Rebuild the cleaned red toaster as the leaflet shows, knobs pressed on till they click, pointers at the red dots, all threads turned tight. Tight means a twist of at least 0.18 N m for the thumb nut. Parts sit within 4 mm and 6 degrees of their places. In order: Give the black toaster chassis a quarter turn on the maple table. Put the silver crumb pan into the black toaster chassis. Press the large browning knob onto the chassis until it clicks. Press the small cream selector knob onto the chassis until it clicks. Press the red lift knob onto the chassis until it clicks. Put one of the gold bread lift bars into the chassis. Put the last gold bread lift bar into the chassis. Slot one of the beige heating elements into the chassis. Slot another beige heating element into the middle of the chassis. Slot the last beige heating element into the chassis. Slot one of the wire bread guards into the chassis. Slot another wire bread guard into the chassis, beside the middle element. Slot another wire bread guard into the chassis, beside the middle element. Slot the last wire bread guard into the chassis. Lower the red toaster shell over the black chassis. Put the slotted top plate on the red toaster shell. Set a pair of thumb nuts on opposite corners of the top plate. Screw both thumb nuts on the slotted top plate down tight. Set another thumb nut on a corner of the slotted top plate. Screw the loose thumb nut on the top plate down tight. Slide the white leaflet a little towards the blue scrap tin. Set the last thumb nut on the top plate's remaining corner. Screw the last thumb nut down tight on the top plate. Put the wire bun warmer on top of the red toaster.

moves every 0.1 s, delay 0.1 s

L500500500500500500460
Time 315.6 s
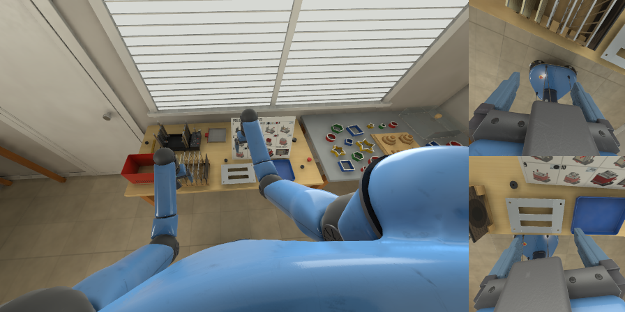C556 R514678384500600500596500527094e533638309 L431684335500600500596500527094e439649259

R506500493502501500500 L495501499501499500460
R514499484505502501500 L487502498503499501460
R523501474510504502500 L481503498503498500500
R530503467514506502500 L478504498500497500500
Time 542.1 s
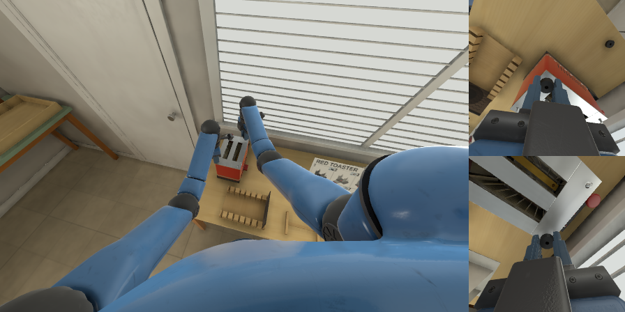C556 R514676404500600500451500587024e531623326 L473676364500600500475500597024e456632288

R507506503 L503503501501500500500
R506507503 L504504501
R502507501 L504505501
R500507499 L503506501
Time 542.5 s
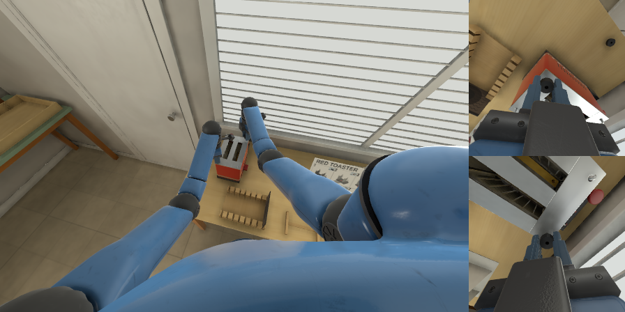C556 R516679405500600500451500587024e532623327 L475678365500600500475500597024e456632288

R499507499 L501507500
L499507500
L499507501
L500506501
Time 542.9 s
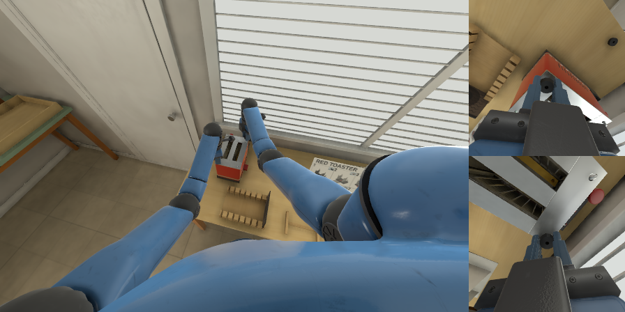C555 R516679406500600501451500587024e532622328 L475681366500600501475499597024e456632289

hold
R500507499500500501500
hold
hold
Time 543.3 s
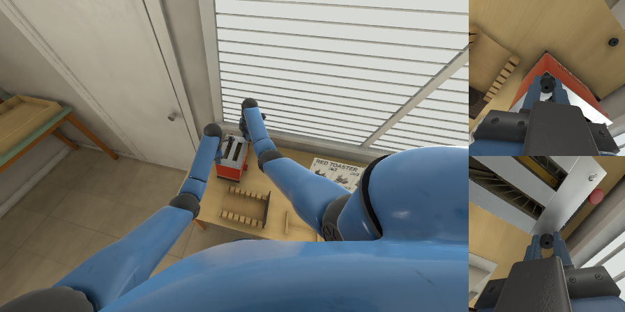C555 R516679406499600501451499587024e532623327 L475681366500600501475499597023e456632289

R499500499
R498494498
R495490498
R493490496
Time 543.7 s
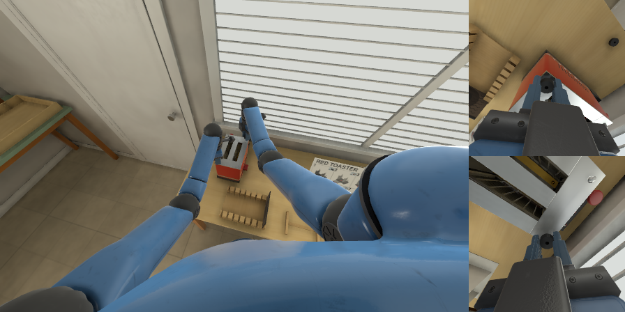C556 R515677404499600501451499587024e532623326 L475681365500600501475499597023e456632288

R495494497
hold
hold
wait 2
R500500501
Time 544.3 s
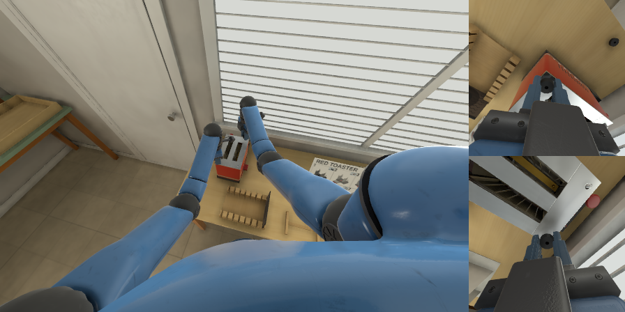C556 R514676404499600500451499587024e531624326 L475681365500600500475499597023e456632288

hold
R500501501
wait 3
R504501502
R507502503499500499500
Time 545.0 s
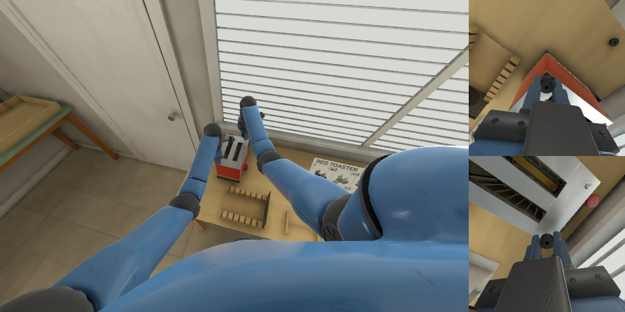C556 R514676404499600500451499587024e532623326 L475681365500600500475500597023e456632288

R506504503
R502505502
R500507500
R500507500
